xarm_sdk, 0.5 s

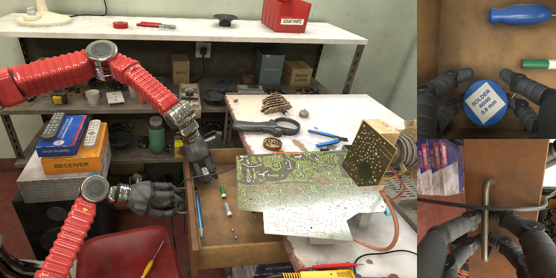R 670 33 27, 93 10 -34, 34 4 94, 0, tips 18 -6 147, 18 3 145, -18 5 145, -18 -5 145. L 774 161 27, 41 0 -91, -1 -100 0, 31, tips 18 23 147, 18 -24 147, -18 -28 147, -18 28 147. Camera 649 -573 629, 13 84 -53, 99 -12 5
right.set_servo_cartesian([669.9, 32.9, 26.8, 110.1, 0.1, 96.1])
right.set_gripper_position(0)
right.move_thumb(18.3, -5.6, 146.5)
right.move_index(18.4, 3.4, 144.7)
right.move_middle(-18.4, 4.5, 145.2)
right.move_ring(-18.4, -4.8, 145.0)
left.set_servo_cartesian([773.9, 160.6, 27.2, 179.8, -24.2, -0.2])
left.set_gripper_position(207)
left.move_thumb(18.4, 23.1, 146.6)
left.move_index(18.4, -23.6, 146.6)
left.move_middle(-18.4, -27.5, 147.0)
left.move_ring(-18.4, 27.8, 147.2)

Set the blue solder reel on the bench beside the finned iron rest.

right.set_servo_cartesian([669.4, 33.1, 27.7, 110.1, 0.0, 96.1])
right.move_thumb(18.4, 20.9, 129.3)
right.move_index(18.4, -29.4, 120.8)
right.move_middle(-18.4, -28.7, 121.0)
right.move_ring(-18.4, 28.1, 121.0)
left.set_servo_cartesian([772.2, 160.8, 73.7, 179.8, -24.2, -0.2])
left.set_gripper_position(210)
left.move_index(18.4, -23.4, 146.2)
left.move_middle(-18.4, -7.7, 141.1)
left.move_ring(-18.4, 5.8, 141.1)
